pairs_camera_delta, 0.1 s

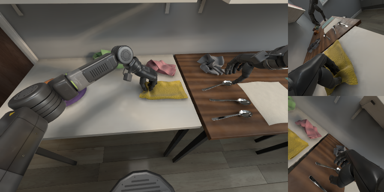R 377 -84 499, -2 56 83, -9 -83 56, 40, tips 15 19 124, 21 74 125, 4 74 125, -13 75 122, -28 76 110. L 27 -39 600, 4 61 79, -100 9 -2, 10, tips 14 -27 125, 21 -51 126, 4 -52 126, -13 -48 122, -28 -56 109. Base. Head -5 42. Camera 468, 1 -62 -79

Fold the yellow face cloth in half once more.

R: position x=+0 y=+0 z=+0 thumb thumb_x=+0 thumb_y=+0 thumb_z=+0 index index_x=+0 index_y=+0 index_z=+0 middle middle_x=+0 middle_y=+0 middle_z=+0 ring ring_x=+0 ring_y=+0 ring_z=+0 little little_x=+0 little_y=+0 little_z=+0 | L: position x=+1 y=+3 z=+4 rotation rx=-0.2 ry=-0.1 rz=+0.0 grip=-10 thumb thumb_x=+1 thumb_y=-12 thumb_z=-2 index index_x=-1 index_y=+4 index_z=-1 middle middle_x=+0 middle_y=+2 middle_z=-1 ring ring_x=+0 ring_y=+1 ring_z=+0 little little_x=+0 little_y=+7 little_z=+0 | base forward=+0 left=+0 turn_left=+0.0
